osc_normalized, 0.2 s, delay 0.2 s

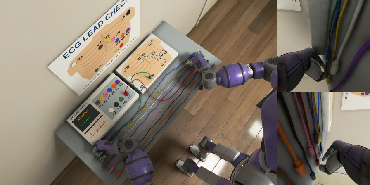R 473 -389 28, 5 -82 -57, 100 0 8, 5, tips 16 32 124, 15 62 126, 6 43 74, -10 40 66. L 548 410 13, -3 82 -57, -99 -9 -8, 5, tips 15 -33 124, 16 -62 125, 6 -43 74, -10 -40 66. Base. Camera 401 243 1054, 20 -21 -96, -75 -66 -1

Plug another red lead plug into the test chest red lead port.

[0.000, 0.000, -0.030, 0.000, 0.000, 0.000, 0.90, 0.000, 0.000, 0.000, 0.000, 0.000, 0.000, 0.000, 0.000, 0.000, 0.000, 0.000, 0.000, 0.000, 0.000, 0.000, 0.000, 0.002, 0.009, 0.86, 0.000, 0.000, 0.000, 0.000, 0.000, 0.000, 0.000, 0.000, 0.000, 0.000, 0.000, 0.000, 0.000, 0.000, 0.000]
